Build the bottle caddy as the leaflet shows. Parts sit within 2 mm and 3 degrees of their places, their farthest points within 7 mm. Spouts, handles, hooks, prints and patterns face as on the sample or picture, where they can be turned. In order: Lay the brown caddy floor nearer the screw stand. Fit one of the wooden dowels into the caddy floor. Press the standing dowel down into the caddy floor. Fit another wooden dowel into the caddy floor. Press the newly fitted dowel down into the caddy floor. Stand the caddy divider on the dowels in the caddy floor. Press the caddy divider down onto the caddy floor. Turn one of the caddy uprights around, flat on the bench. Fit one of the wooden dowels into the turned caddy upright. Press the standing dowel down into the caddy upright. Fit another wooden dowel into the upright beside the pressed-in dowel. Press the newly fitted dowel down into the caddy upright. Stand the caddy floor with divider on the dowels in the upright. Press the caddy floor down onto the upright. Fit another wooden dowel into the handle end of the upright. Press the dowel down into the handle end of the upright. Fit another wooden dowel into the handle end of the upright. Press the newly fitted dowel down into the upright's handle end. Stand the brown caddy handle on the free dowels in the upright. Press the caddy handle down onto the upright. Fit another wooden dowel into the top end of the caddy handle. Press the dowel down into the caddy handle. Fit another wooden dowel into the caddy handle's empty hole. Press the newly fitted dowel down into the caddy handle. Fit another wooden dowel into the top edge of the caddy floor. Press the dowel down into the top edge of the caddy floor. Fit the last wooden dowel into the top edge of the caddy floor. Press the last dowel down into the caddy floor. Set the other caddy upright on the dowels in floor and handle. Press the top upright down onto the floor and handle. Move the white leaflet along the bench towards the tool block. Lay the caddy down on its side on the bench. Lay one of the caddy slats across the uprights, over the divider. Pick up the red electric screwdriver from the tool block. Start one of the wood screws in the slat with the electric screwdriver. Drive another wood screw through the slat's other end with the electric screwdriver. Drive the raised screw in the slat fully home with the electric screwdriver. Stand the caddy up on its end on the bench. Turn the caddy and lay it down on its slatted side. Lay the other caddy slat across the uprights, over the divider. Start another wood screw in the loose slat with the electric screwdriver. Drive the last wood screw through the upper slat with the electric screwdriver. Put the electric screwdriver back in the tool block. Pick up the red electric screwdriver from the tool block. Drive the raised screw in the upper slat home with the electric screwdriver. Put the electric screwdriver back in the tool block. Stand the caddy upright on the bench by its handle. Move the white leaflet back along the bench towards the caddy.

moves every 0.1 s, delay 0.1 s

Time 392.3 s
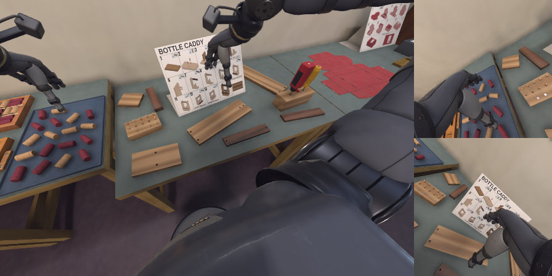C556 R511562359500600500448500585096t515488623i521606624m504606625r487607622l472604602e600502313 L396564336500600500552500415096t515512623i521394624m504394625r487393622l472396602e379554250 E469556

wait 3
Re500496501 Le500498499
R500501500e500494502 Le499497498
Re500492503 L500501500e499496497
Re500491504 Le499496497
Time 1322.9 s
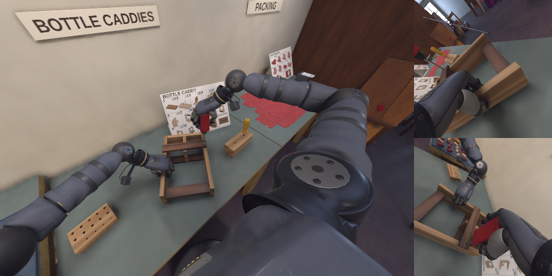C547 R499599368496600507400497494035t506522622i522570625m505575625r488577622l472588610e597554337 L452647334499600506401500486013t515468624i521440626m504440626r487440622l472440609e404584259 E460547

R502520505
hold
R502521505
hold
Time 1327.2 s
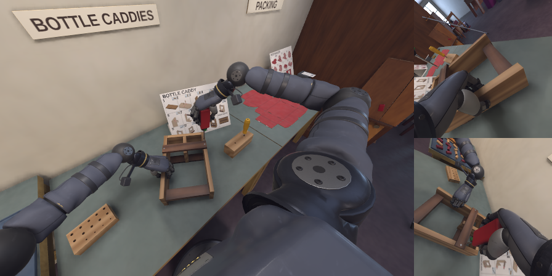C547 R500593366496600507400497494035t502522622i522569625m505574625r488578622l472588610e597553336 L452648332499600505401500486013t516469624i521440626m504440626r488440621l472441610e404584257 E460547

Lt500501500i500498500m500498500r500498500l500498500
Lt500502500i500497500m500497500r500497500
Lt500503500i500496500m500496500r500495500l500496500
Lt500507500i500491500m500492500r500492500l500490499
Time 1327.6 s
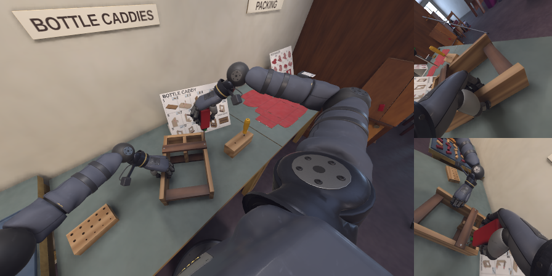C547 R500593366496600507400497494035t502522622i521569625m505574625r488578622l472588610e597553335 L452648332499600505401500486019t516471625i521437626m504437626r488437621l472438610e404584257 E460547

Lt499509500i500489500m500489500r500490500l500489500
Ll501490500
Lt499503500l500493500
Lr499498500
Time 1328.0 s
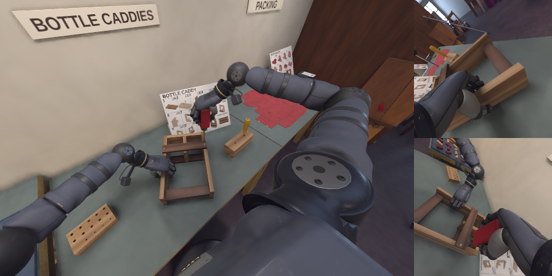C547 R500593366496600507400497494035t502522622i521569625m505574625r488578622l472588610e597553335 L452648332499600505401500486038t515480625i521427626m504426626r488427621l473426610e404584257 E460547

hold
Li500500499m500501499
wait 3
R501498500500501500500 L500497499
R502498501500504500500 L500493499
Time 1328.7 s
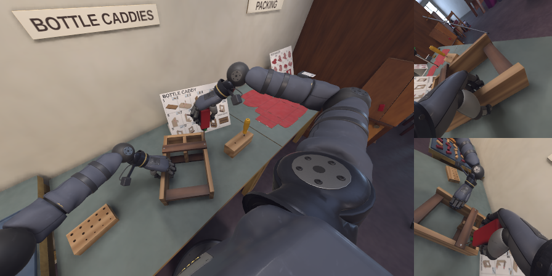C547 R500593366496600507400497494035t502522622i521569625m505574625r488578622l472588610e597553335 L452648332499600505401500486038t515480625i521426625m504427625r487426621l472424609e404584257 E460547

R504497503499508500500 L500488499
R506496504498511500500 L500483499
R508494505497514499500 L499477498500498500500
R509494506497517499500 L497474496500496500500
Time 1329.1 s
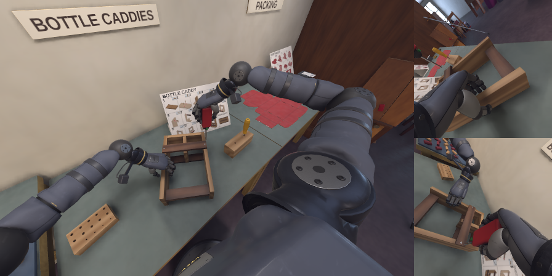C547 R502592368498600504401497510035t502522622i521569625m505574625r488578622l472588610e599552334 L452641332499600505401500485038t515480625i521426625m504427625r487426621l472424609e401581256 E460547

R510495507498518499500 L492475492500492499500
R510496506498518498500 L486476488500488499500e477486481
R509496506498518498500 L478478482500485499500e472484473
R509496506498518498500 L471479477499483499500
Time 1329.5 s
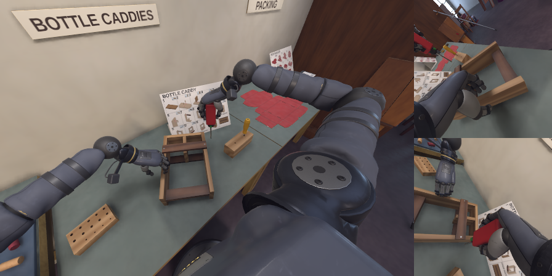C547 R507591371501600500407500536035t502522622i521569625m505574625r488578622l472588610e601551331 L446630327499600505405500469038t515480625i521426625m504427625r487426621l472424609e392575248 E460547

R509497506499518498500t506533490i500484495m500488497r500495499 L466480473499482499500
R510498506499518498500 L464480471499482500500
R510499505499517498500 L464482470499482499500
R510500505499517498500 L464482470499482499500
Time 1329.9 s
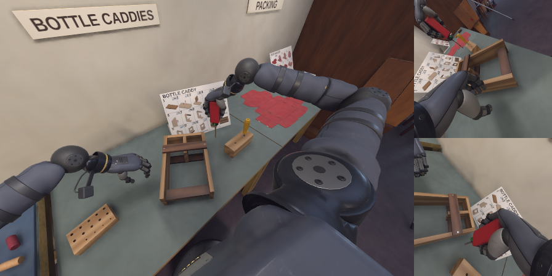C547 R511591374503600498420504559035t502522622i523569625m505574626r488578622l472588610e603550330 L432622315499600504417501445038t515480625i521426625m504427625r487426621l472424609e380569230 E460547

R511501505499518498500 L464482470499482499500e483483453
R511501505499518498500 L464481469499482500500
R511502505500518498500 L465482469499482500500
R511502505500518498500 L466482469499482499500
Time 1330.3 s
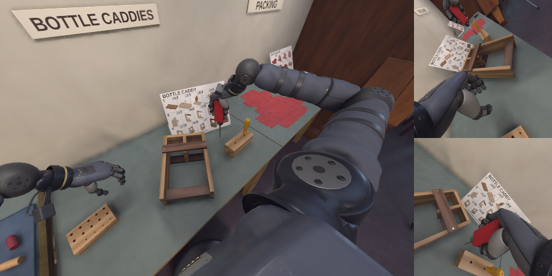C547 R516591376504600495438507578034t499523622i523568625m506575626r488578622l472588610e603550329 L416614302499600503435501424038t515480625i521426625m504427625r487426621l472424609e374563209 E460547

R511502505500518498500 L465482469499482499500
R511502505500518499500t511531491r500495499 L465482468499482499500
R511503505500518499500 L465482468498482499500
R512504505500518499500t512531491 L465482468498482499500e506487459
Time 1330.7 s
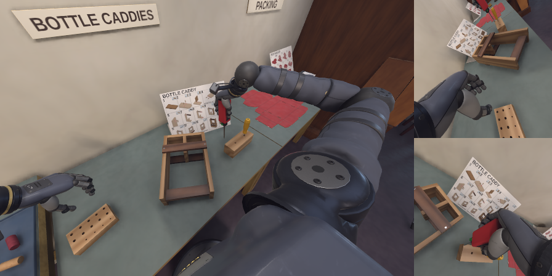C547 R521593379505600493462508592034t499523621i524568625m506575626r487577622l472588610e603550330 L401606288500600501458501409038t515480625i521426625m504427625r487426621l472424609e375558189 E460547

R512504505501518499500 L465482468499482500500e508485459
R513505505501518499500 L464482468500482500500
R514505505500518499500t512532491 L464482468499482500500
R514504506501518500500 L465481468499482500500
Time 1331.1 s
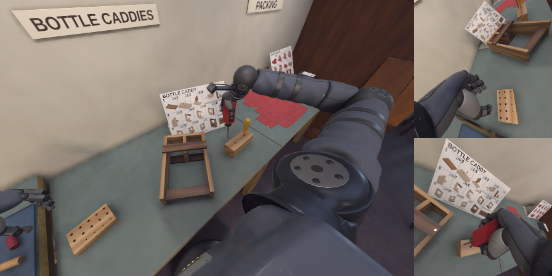C547 R526596381503600493488508599034t500523622i524569625m506574626r487577621l472588610e603550330 L386598275500600500484500401038t515480625i521426625m504427625r487426621l472424609e379553172 E460547

R514505506502517500500 L465482468499481500500
R514505505502517500500 L465482468500482500500
R514505505502518500500 L469484471500484501500
R514505505502518500500t512532490i497484495 L474486476500486501500
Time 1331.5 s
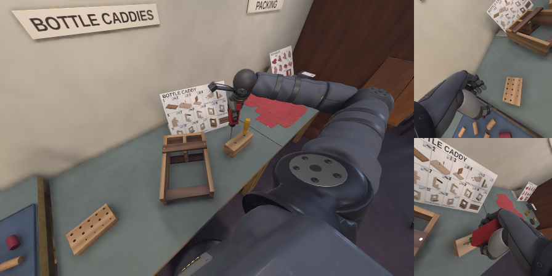C547 R532598384501600495514505599034t500523622i524569625m506574626r487577621l472588610e603550330 L372591262500600500510500400038t515480625i521426625m504427625r487426621l472424609e385551159 E460547

R513505505502518500500 L481490484500490500500
R513506505502518500500 L488494490500494500500
R512507504503518500500 L495498495
R511507503503518500500
